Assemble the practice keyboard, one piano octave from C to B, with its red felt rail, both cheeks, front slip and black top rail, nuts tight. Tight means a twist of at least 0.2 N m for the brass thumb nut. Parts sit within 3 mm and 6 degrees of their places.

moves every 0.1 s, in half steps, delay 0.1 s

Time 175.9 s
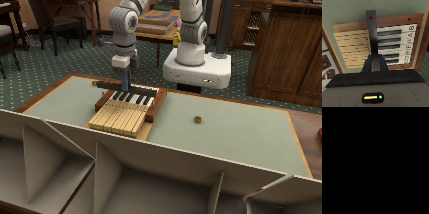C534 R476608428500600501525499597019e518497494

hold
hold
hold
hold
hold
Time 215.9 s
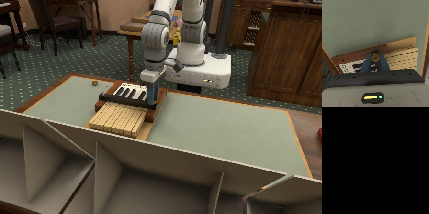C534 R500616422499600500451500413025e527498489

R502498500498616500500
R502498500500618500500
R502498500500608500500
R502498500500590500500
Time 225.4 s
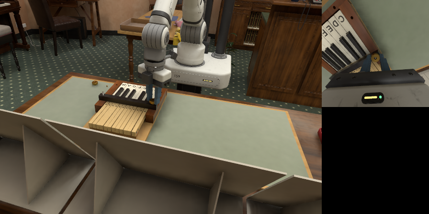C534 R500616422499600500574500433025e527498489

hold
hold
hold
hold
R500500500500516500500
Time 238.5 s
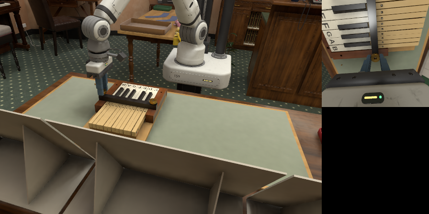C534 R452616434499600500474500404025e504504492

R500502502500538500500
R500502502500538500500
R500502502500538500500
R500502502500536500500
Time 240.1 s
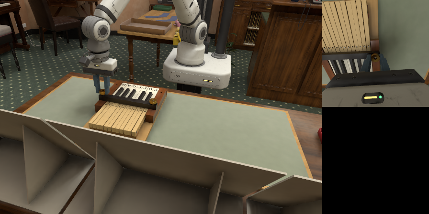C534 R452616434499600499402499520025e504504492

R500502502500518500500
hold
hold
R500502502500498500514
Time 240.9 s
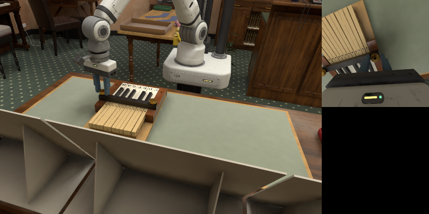C534 R452616435499600499411500546032e504504492

R502498500500474500500
R500498500500444500500
R500498500500414500500
R500500500502396500500
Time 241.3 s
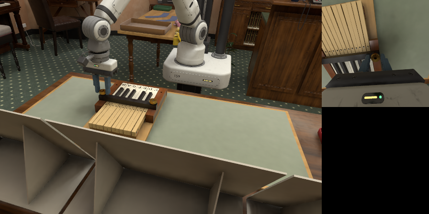C534 R453616435499600499404499529032e504504492

R500500500502386500500
R500500500500384500500
R500500500500384500500
R500500500500384500500
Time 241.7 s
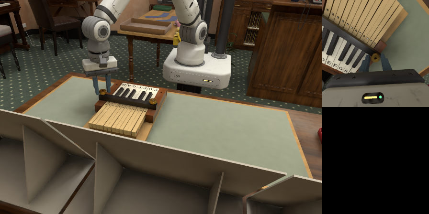C534 R452616435499600500415499447032e504504492

R500500500500382500500
R500500500500382500500
R500500500500382500500
R500500500500384500500
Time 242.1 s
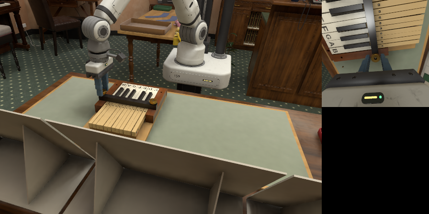C534 R452616435499600500481499402032e504504492

R500500500500384500500
R500498502500384500500
R500498500502382500500
R500500500502382500500
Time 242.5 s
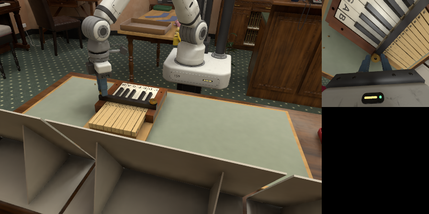C534 R452616435499600499549500413032e504504492

R500500500500384500500
R500500500500384500500
R500498500500384500500
R500500500500382500500
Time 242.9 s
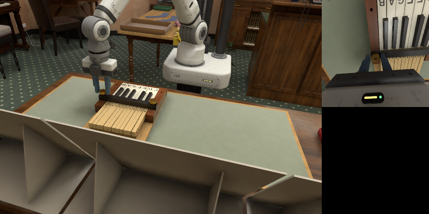C534 R452616435499600500597500476032e504504492

R500500500500382500500
R500500502500384500500
R500500500500384500500
R500500500500384500500
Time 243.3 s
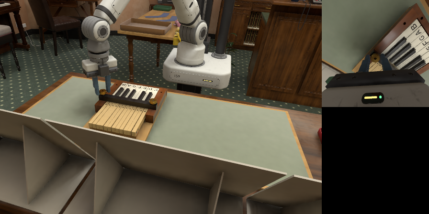C534 R452616435500600500584500554032e504504492

R500500500500382500500
R502498500500382500500
R500498500500384500500
R500500500498386500500
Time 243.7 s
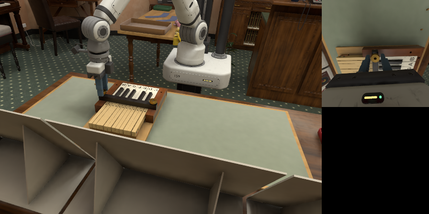C534 R452616435500600500518500598032e504505492

R500500500498402500500
R500500500500422500500
R500498500500456502500
R500500500500482500500
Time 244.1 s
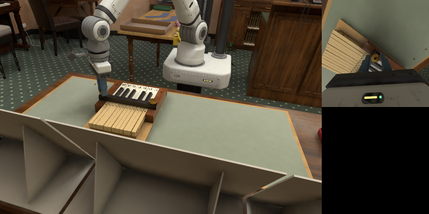C534 R452616435500600500448500585032e504504492

hold
R500500502500500500468
hold
hold
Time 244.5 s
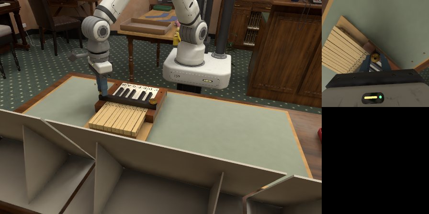C534 R452616435499600500445500583026e504504492

hold
R500500500500504500500
R500500500500528500500
R500500500500556500500
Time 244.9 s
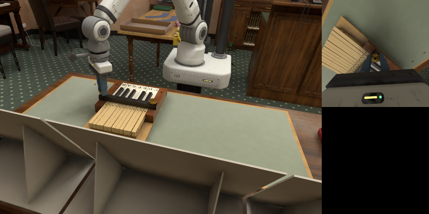C534 R452616435499600500447500585025e504504492

R500500500500586500500
R500500500500604500500
R500500500500614500500
R500500502500616500500
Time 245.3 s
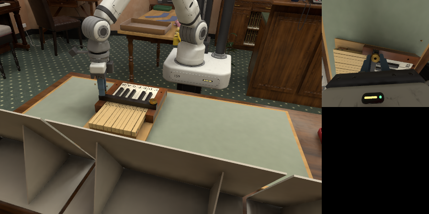C534 R452616435499600500505500600025e504504492

R500498502500616500500
R500498502500616500500
R500498502500616500500
R500498502500618500500
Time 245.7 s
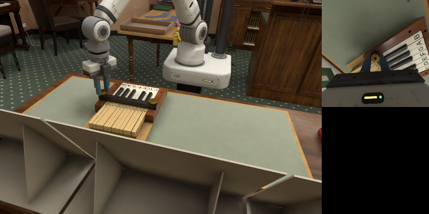C534 R452616434499600500576501565025e504504492

R500498502500618500500
R500498502500618500500
R500498502500616500500
R500498502500616500500
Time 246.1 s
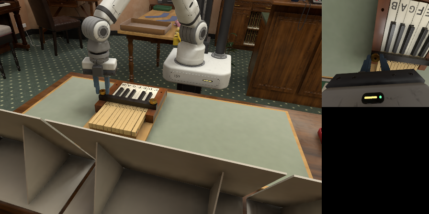C534 R452616434499600500600501499025e504504492

R500498502500616500500
R500498502500618500500
R500498502500618500500
R500498502500616500500
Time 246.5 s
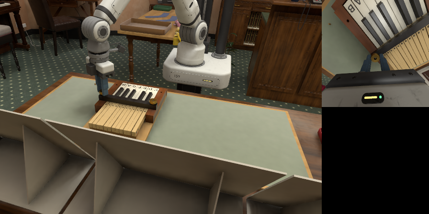C534 R452616434499600500569500427025e504504492

R502498502500616500500
R502498502500616500500
R502498502500618500500
R502498500500618500500
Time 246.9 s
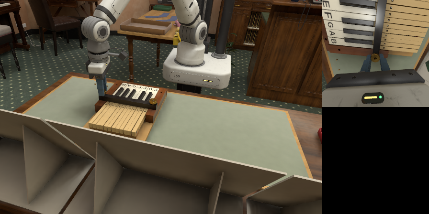C534 R452616435500600500495500400025e504504492

R500498500500616500500
R500498500500616500500
R500498500500616500500
R500498500500618502500
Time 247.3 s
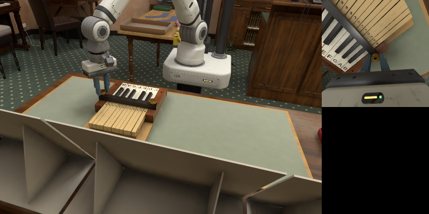C534 R452616435500600500424500435025e504505492

R500498500500618502500
R500498500500614500500
R500498500498598500500
R500498500500578500500
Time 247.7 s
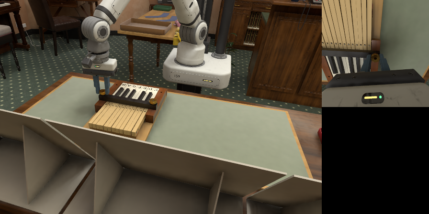C534 R452616435500600500401500510025e504505492

R500498500500546500500
hold
hold
hold
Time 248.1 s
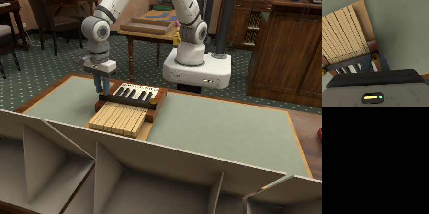C534 R452616435500600500411500545025e504505492

hold
hold
R500496500
hold
hold
R500496500500500500515
R500496500500500500507
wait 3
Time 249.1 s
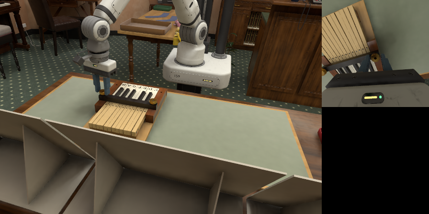C534 R452616434499600500411500545033e504504492

hold
R502500502500486500500
R502500502500460500500
R500500500500430500500
R500500500500404500500
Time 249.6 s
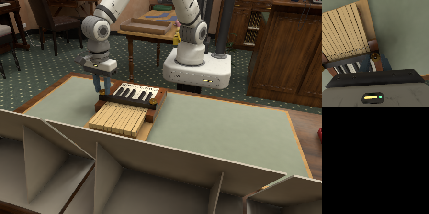C534 R453616435499600500406500534032e504504492

R500500500500388500500
R500498500500384500500
R500500500500384500500
R500500500500384500500
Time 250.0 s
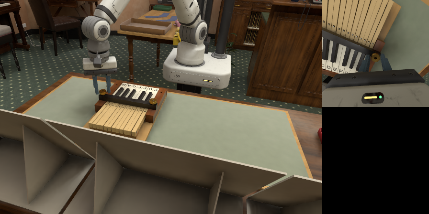C534 R453616435499600500404499473032e504504492

R500500500500384500500
R500498500500384500500
R500500500500382500500
R500500500500382500500
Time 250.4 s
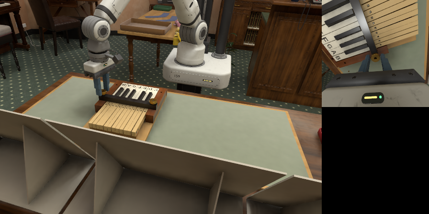C534 R452616435499600500462500408032e504504492

R500500502500384500500
R500500502500384500500
R500500500500384500500
R500500500500384500500
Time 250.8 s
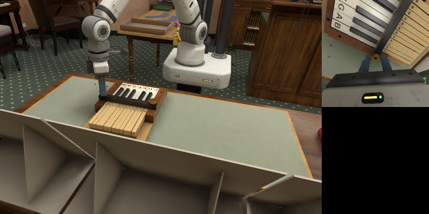C534 R452616435499600499541500409032e504504492

R500498500502384500500
R500498500502382500500
R500500500500382500500
R500500500500384500500
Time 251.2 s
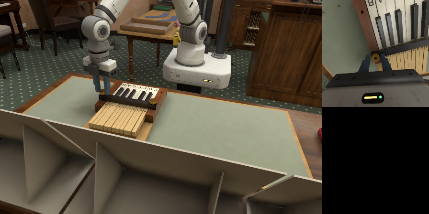C534 R452616435499600500590501457032e504504492

R500500502500384500500
R502498500500384500500
R500500500500384500500
R500500500500384500500
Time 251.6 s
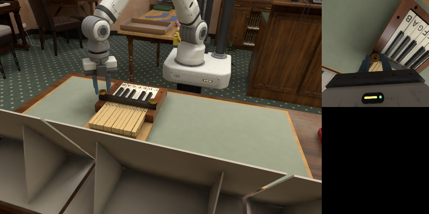C534 R452616435500600500589500545032e504504492

R500500500500382500500
R500500500500382500500
R500498500500384500500
R500498500500384500500
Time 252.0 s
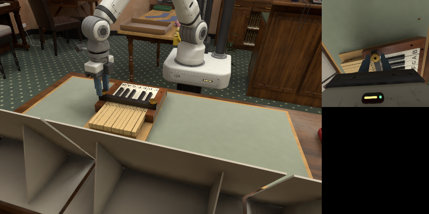C534 R452616435500600500528500596032e504504492

R500500500498394500500
R500500500498410500500
R500500500500438500500
R500498500500470500500
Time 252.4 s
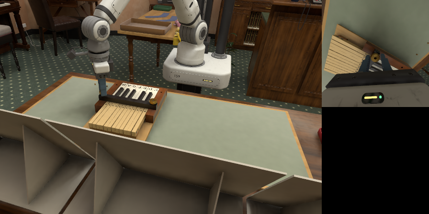C534 R452616435500600500463500593032e504504492

R500500500500492500500
hold
R500500502500500500468
R502500500
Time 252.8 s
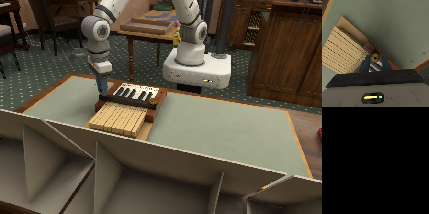C534 R452616435500600500445500584032e504504492

hold
R500502500
R500502500500514500500
R500502500500540500500
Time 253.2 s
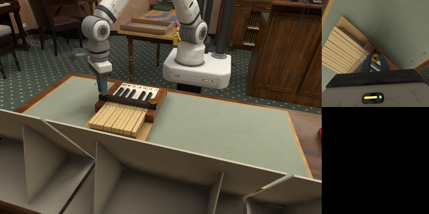C534 R452616435500600500445500584025e504504492

R500502500500572500500
R500500500500598500500
R500500500500612500500
R500500500500616500500
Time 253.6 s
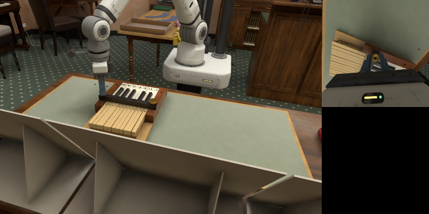C534 R452616435499600500486500599025e504504492

R500500500500616500500
R500500500500616500500
R500500502500618500500
R500500502500618500500
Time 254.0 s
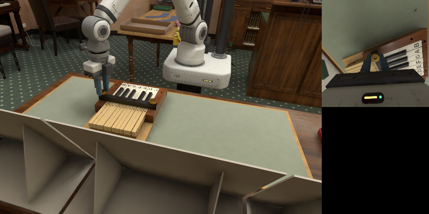C534 R452616434499600500561501579025e504504492

R500500502500616500500
R500500502500616500500
R500500502500616500500
R500500502500618500500
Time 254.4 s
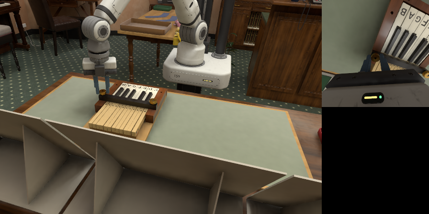C534 R452616434499600500598501520025e504504492

R500500502500618500500
R500500502500616500500
R500500502500616500500
R502500502500616500500
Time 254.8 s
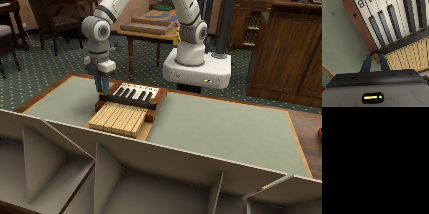C534 R452616434499600500576501434025e504504492

R502500500500618500500
R502500500500618500500
R502500500498616500500
R502500500498616500500
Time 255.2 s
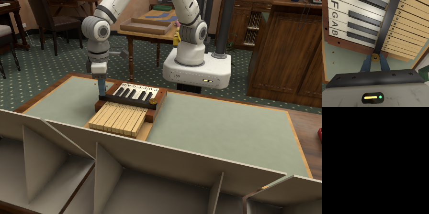C534 R452616435499600500504500400025e504504492

R502500500500616500500
R502500500500618500500
R500500500500618500500
R500500500498616500500
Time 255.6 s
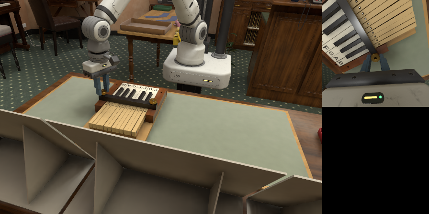C534 R452616435499600500438499421025e504504492

R500500500498616500500
R500500500498616500500
R500500500500608500500
R500500500500590500500
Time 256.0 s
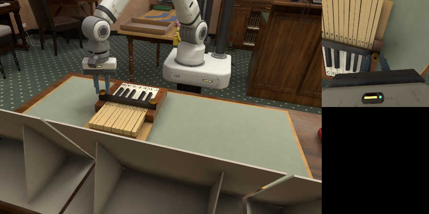C534 R452616435499600500400499500025e504504492

R500500500500562500500
R500500500500530500500
hold
hold
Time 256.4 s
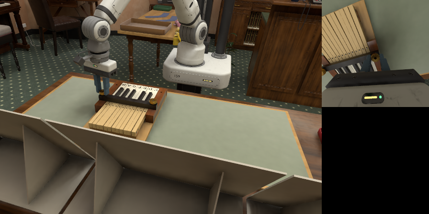C534 R452616435499600500411499545025e504504492

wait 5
R500502500500500500514
R500502500500500500507
hold
hold
hold
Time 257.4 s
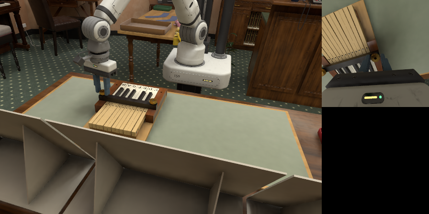C534 R452616434499600500411499545034e504505492

hold
R500498500500486500500
R500498500500460500500
R500498500500430500500
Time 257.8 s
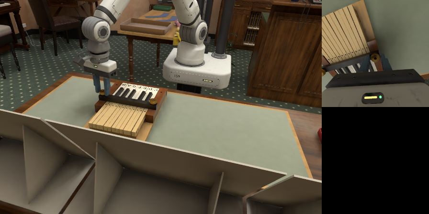C534 R452617435499600500411499545032e504504492

R500500500500404500500
R500500500500390500500
R500500502500384500500
R500500502500382500500
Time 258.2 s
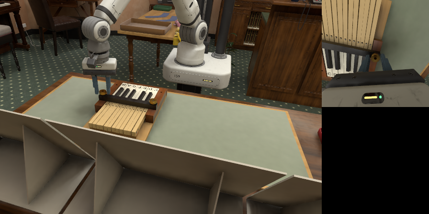C534 R452616434499600500401499484032e504504492

R500500500500382500500
R500500500500384500500
R502500500500384500500
R500498500500384500500
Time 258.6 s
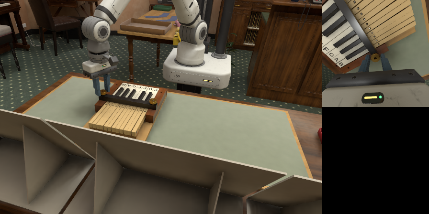C534 R452616435499600499444499417032e504504492

R500498500502384500500
R500500500502384500500
R500500500500382500500
R500500500500382500500
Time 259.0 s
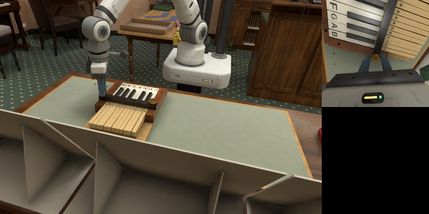C534 R452616435499600500521500402032e504505492

R500500502500384500500
R500500500500384500500
R500500500500384500500
R500498500500382500500
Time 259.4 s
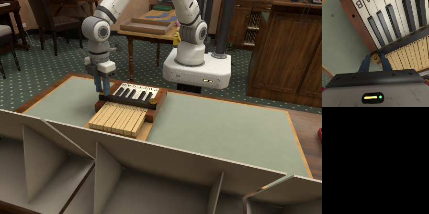C534 R452616435499600500586500448032e504504492

R500500500500382500500
R500500500500384500500
R500500500500384500500
R500498500500384502500
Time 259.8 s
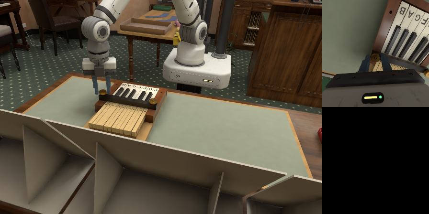C534 R452616435500600500596500527032e504505492

R500498500500382502500
R500500500500384500500
R500500500500384500500
R500500500500384500500
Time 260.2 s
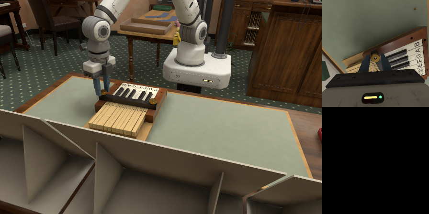C534 R452616435499600500555501583032e504504492

R502498502500382500500
R502500502500392500500
R500500500500410500500
R500500500500440500500
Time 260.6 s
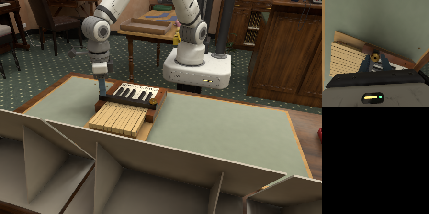C534 R453616435500600500470500595032e504504492

R500500500500470500500
hold
hold
R500500500500500500468
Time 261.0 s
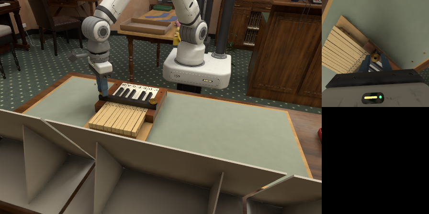C534 R453616435500600500445500583032e504504492

hold
hold
R500500500
hold
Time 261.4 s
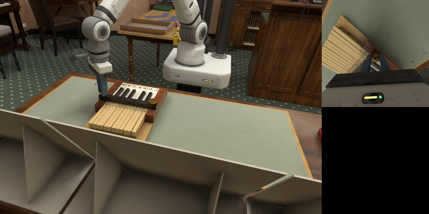C534 R452617435500600500445500583025e504505492

hold
R500500500500516500500
R500500500500542500500
R500500500500572500500
R500500500500596500500
